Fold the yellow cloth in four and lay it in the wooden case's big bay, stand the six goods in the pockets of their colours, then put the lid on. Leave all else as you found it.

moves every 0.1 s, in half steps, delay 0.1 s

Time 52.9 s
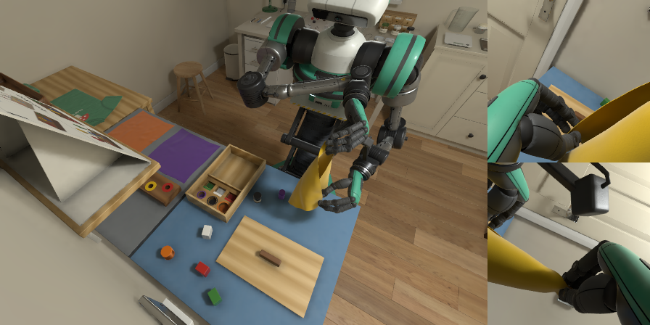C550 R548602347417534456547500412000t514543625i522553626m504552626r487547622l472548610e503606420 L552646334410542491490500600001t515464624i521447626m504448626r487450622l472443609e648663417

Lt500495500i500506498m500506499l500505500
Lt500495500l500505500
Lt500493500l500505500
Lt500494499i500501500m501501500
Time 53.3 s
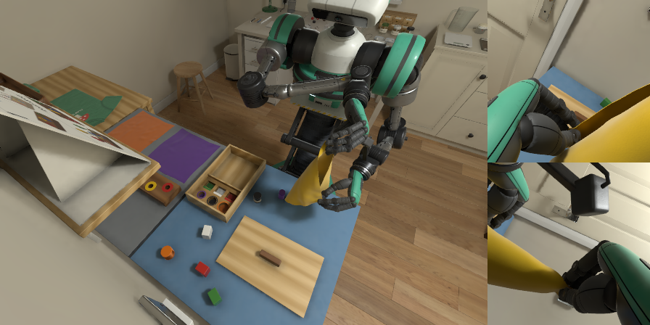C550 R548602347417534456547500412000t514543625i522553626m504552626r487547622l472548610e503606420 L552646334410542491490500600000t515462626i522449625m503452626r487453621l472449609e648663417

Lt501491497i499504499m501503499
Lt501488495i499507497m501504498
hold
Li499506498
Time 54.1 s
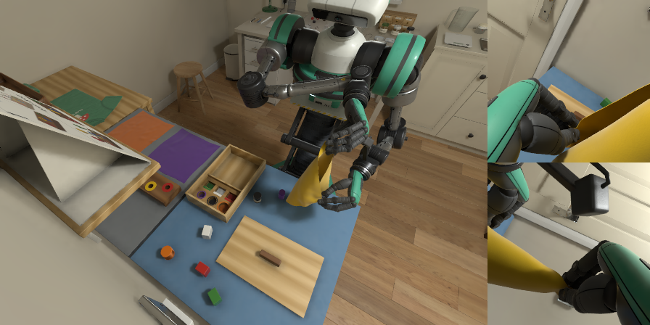C550 R549602347417534456547500412000t514543625i522553626m504552626r487547622l472548610e503606420 L552646334410542491490500600000t515460625i521449626m504452626r487453621l472451609e648663417

hold
hold
hold
hold
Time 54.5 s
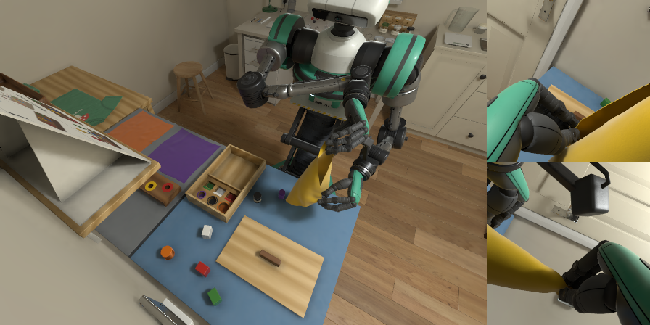C550 R548602347417534456547500412000t514543625i522553626m504552626r487547622l472548610e503606420 L552646334410542491490500600000t515460625i521449626m504452626r487453621l472451609e648663417

hold
hold
hold
hold
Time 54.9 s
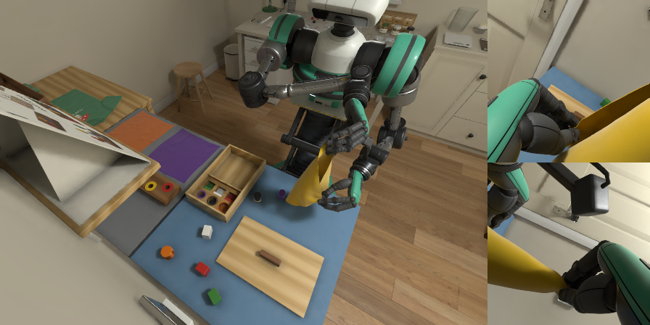C550 R548602347417534456547500412000t514543625i522553626m504552626r487547622l472548610e503606420 L552646334410542491490500600000t515460625i521449626m504452626r487453621l472451609e648663417

hold
hold
hold
hold
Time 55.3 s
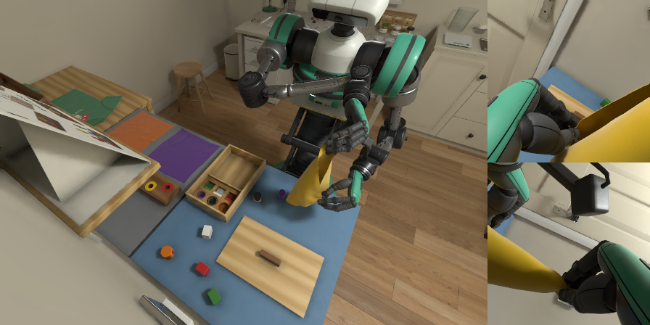C550 R548602347417534456547500412000t514543625i522553626m504552626r487547622l472548610e503606420 L552646334410542491490500600000t515460625i521449626m504452626r487453621l472451609e648663417

hold
R501500504500492500500 L508496497499506496500
R503500508500482500500 L520490494499512491500
R503502512502470499500 L534484489498522487500
R506502516502460499500 L543478488496528483500
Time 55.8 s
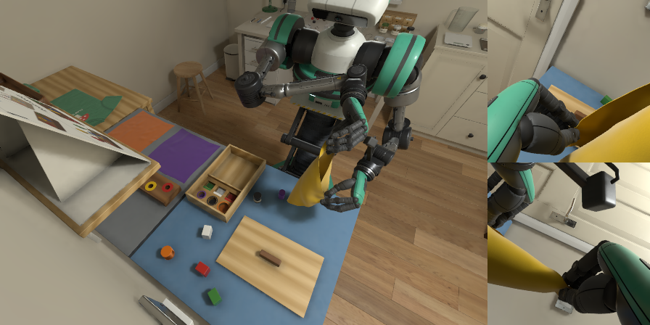C550 R549602348422534447557500418000t514543625i522553626m504552626r487547622l472548610e499607422 L556644333412547498498501600000t514460625i521449626m504452626r487453621l472451609e654659411

R505504518502454499500 L549474487494532480500
R506504520500452500500 L552472487496536479500
R506504520500450500500 L552470487494536477500
R504504521502450499500 L551468490494534477500
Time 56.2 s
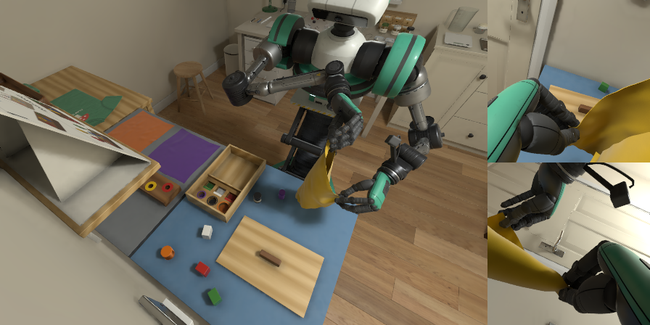C550 R552603351444534425580501441000t514543625i522553626m504552626r487547622l472548610e487611432 L566640331421560516522503597000t514460625i521449626m504452626r487453621l472451609e669646399

R503508522501450497500 L550468496493534476500
R501512523499450498500 L548466499489532473500
R501516526497450499500 L548462507486530471500
R500520529497450499500 L545462513484526469500
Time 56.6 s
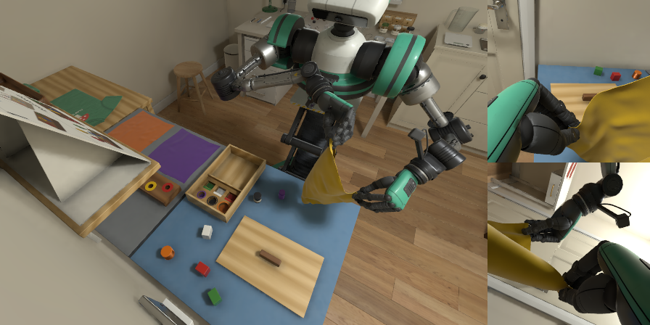C550 R553605356473533410596500471000t514543625i522553626m504552626r487547622l472548610e475613445 L577634331439575527544503590000t514460625i521449626m504452626r487453621l472451609e676634391

R499524532497450499500 L546460522481524467500
R498528533496450498500 L545458528478522467500
R496526529496456498500 L539460529479518468500
R495524525496464498500 L532466527481514472500
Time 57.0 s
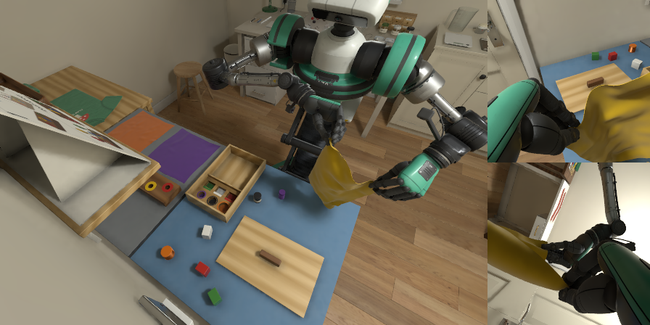C550 R555610362505531405600500505000t514543625i522552626m504552626r487547622l472548610e467608459 L587626336461589523557504582000t514460625i521449626m504452626r487453621l472451609e681625388

R494524521497468499500e482462531 L528470524481514474500
R495524518497468499500e492500524 L528470524482514476500
R496524519497468499500 L529468526482514476500
R499520520496470498500 L526472524483512478500
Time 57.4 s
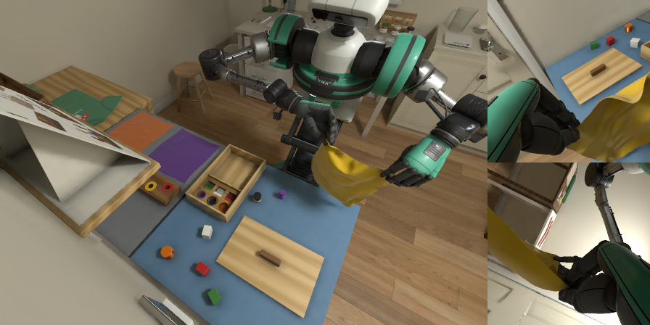C550 R555614367526528408596500527000t514543625i522552626m504552626r487547622l472548610e464607465 L594620341479597513566504575000t514460625i521449626m504452626r487453621l472451609e683620387

R501516516497474499500 L521480520488510482500
R501510509497484499500 L512486511492506488500
R502504503
hold
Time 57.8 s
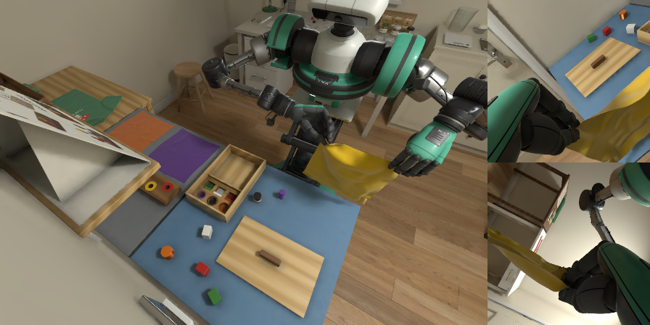C550 R555617369537526411592500539000t514543625i522552626m504552626r487547622l472548610e466615466 L597617343489599507569503572000t514460625i521449626m504452626r487453621l472451609e683618386

hold
hold
hold
hold
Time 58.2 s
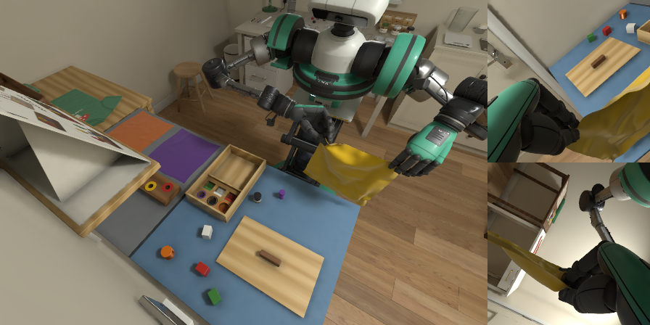C550 R556617369537526411592500538000t514543625i522552626m504552626r487547622l472548610e466614466 L597617343489599507569503572000t514460625i521449626m504452626r487453621l472451609e683617386

hold
hold
hold
hold
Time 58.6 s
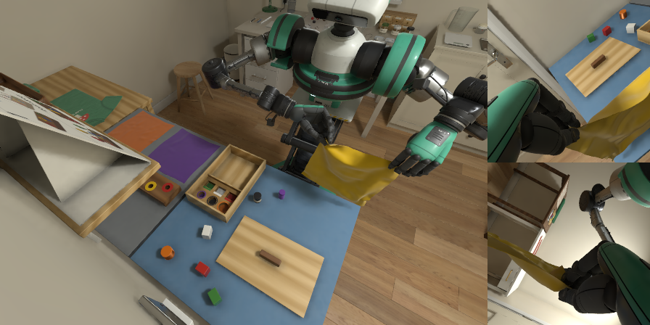C550 R556617369537526411592500538000t514543625i522552626m504552626r487547622l472548610e466614466 L597617343488599507569503572000t514460625i521449626m504452626r487453621l472451609e683618386

hold
hold
hold
hold
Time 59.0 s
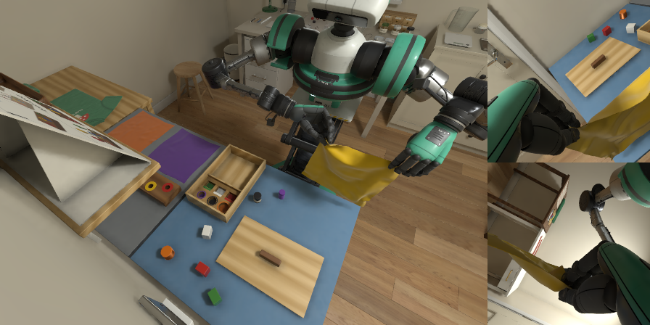C550 R556617369537526411592500538000t514543625i522552626m504552626r487547622l472548610e466614466 L597617343488599507569503572000t514460625i521449626m504452626r487453621l472451609e683618386

hold
hold
R508514512 L509512511507500496500
R518532527 L521528520513500491500
R529556540e498512523 L531546532522500486500
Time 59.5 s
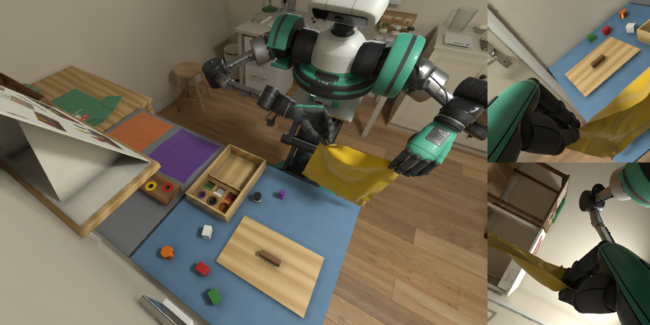C550 R557619371537526411592500538000t514543625i522552626m504552626r487547622l472548610e466615468 L598619344490599510569499572000t514460624i521449626m504452626r487453621l472451609e683619387

R534570547502500499500e499514524 L536560539527500482500
R533582545504502499500 L533576536527500482500
R526588536509504499500 L525586527522502486500
R517592522512506497500 L514592514517502489500
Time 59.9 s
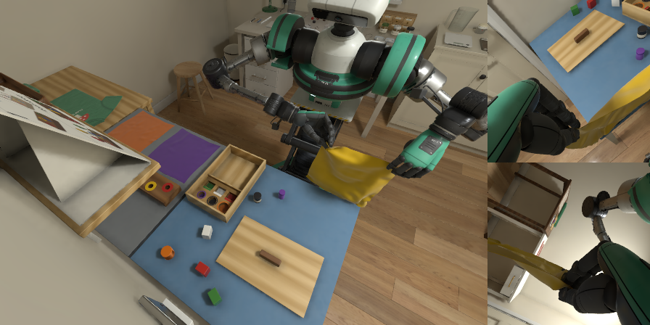C550 R563633379536528411593499537000t514543625i522552626m504552626r487547622l472548610e466619472 L605632352501596527568480570000t514460624i521449626m504452626r487453621l472451609e684626393

R508594512514508496500 L505596504512502492500
R500592500518510498500e511520498 L494596492508502494500
R491586487522512497500e507510486 L487592480506504494500
R481572467527512497500e507506474 L474580462502504496500
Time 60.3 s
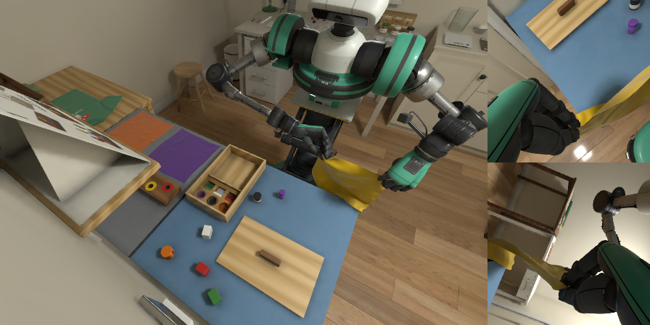C550 R564652380531537412595493531000t514543625i522552626m504552626r487547622l472548610e469624472 L605651353506594535568471567000t514460624i521449626m504452626r487453621l472451609e684628397

R471560452529512497500e509506467 L465568444502504499500
R463546441531512499500e511498459 L457554432498504501500
R461538435532512501500e513496455 L454546427498504501500
R458530430527510501500e515500454 L452536424497504502500
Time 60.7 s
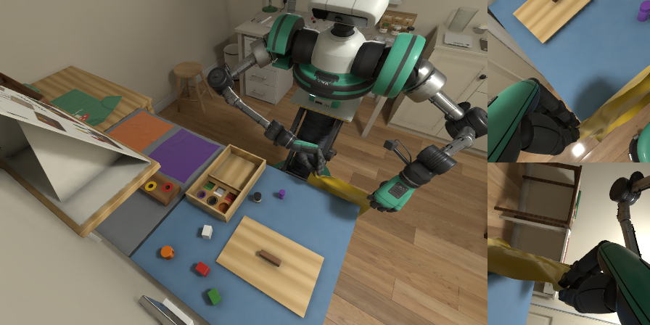C550 R558665370525553419597485521000t514543625i522552626m504552626r487547622l472548610e471625464 L599665342509593536570468564000t514460624i521449626m504452626r487453621l472451609e679625386

R454522427522508500500e519504456 L450526421493502504500
R451512422514506500500e520508458 L447514420492500506500
R448502419507502500500e524508457 L447502417490500507500
R448498419504500499500e528506455 L447496417490500507500
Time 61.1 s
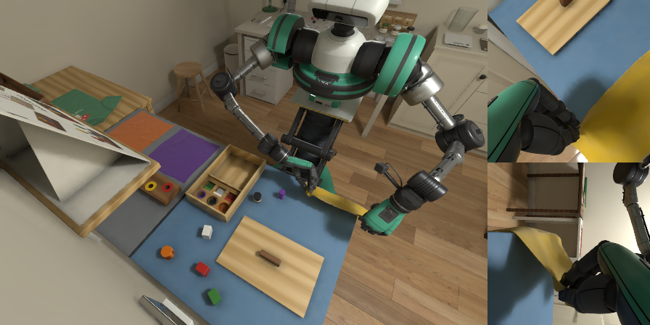C550 R548669355522564426598483514000t514543625i522552626m504552626r487547622l472548610e476627455 L589670326508594534572471564000t514460624i521449626m504452626r487453621l472451609e665632377

R447494417e530502451 L446492416490500507500
R447496417501502502500 L447492417490500507500
R447496417 L447490417488500508500
R448496419501500502500 L447490417488498508500
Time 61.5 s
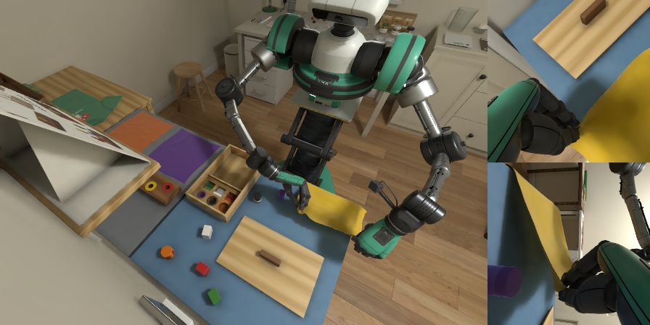C550 R538669339522565427597482514000t514543625i522552626m504552626r487547622l472548610e483627445 L578670309504596529573478564000t514460625i521450626m504452626r487453621l472451609e649633369

R452496424504500502500 L451492422490498507500
R461496437 L461492437492500506500
R470496455 L472492454493500504500
R484498477 L484494477t502489497
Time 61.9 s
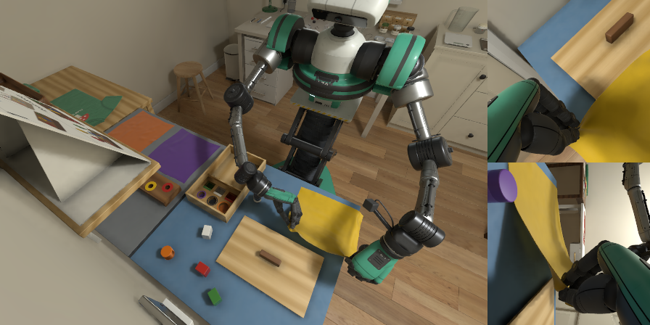C550 R529668324522566429597482514000t514543625i522552626m504552626r487547622l472548610e493624433 L570669295500597524574484565000t514460625i521450626m504452626r487453621l472451609e637631364

hold
R498500501 L499494498
hold
L500498500498500501500
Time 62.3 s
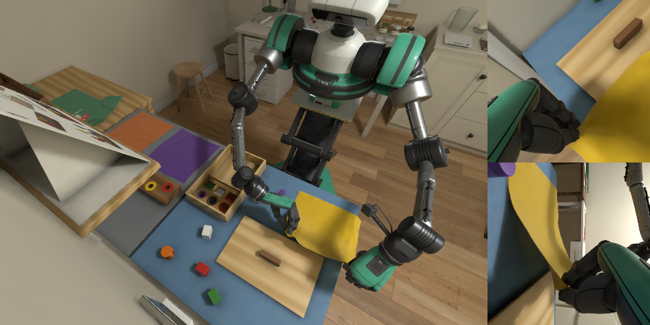C550 R528668323522566428598483514000t514543625i522552626m504552626r487547622l472548610e494624432 L568669293500597523574485566000t514460625i521449626m504452626r487453621l472451609e636630364

hold
L500498500
hold
hold
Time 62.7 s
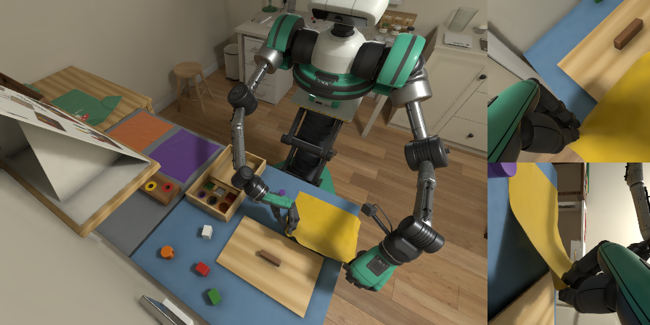C550 R528668323522566428598483513000t514543625i522552626m504552626r487547622l472548610e494624432 L568669293499598522574486566000t514459625i521450626m504451626r487453621l472451609e636630364

hold
hold
hold
hold
hold
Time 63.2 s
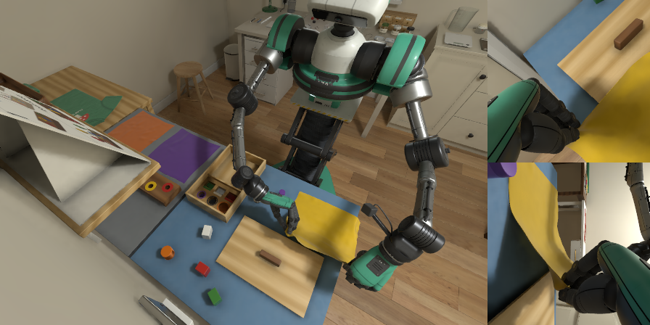C550 R528668323522566428598483513000t514543625i522552626m504552626r487547622l472548610e494624432 L568669293499598522574486566000t514459625i521450626m504451626r487453621l472451609e636630364

hold
hold
R508498512498494508500e487490506 L511500517490496507500
R518500527496488515500 L524500537478494514500
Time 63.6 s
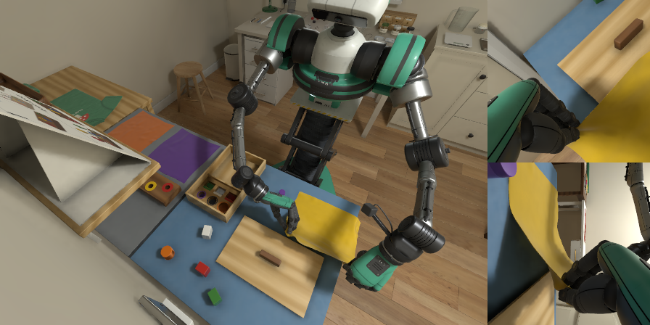C550 R528668323521567428598485515000t514543625i522552626m504552626r487547622l472548610e493624433 L568669293498598520574488567000t514459625i521449626m504451626r487453621l472451609e638631365

R526498543494482523500 L540502557467490522500
R531502554493476529500 L546502573462490526500e645520584
R532504555491472533500 L547508582460490527500
R531510554491472533500 L544512581463490524500
